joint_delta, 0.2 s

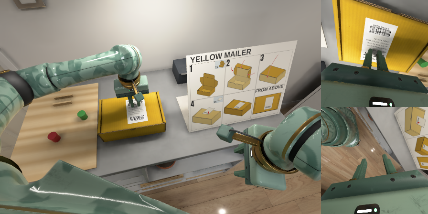R joints 100 38 -103 144 104 -99 40, 304 -125 178, 15 3 -99, 98 14 16, 46. L joints 57 49 -63 110 103 -117 -55, 436 242 91, 1 1 -100, -53 85 0, 14. Torso joints 342. Base. Head 20 54. Camera 132 25 568, 55 20 -81, 34 -94 0

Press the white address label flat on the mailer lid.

R500500500500500500500500 L491497503500494501500500 B500500500 E499500
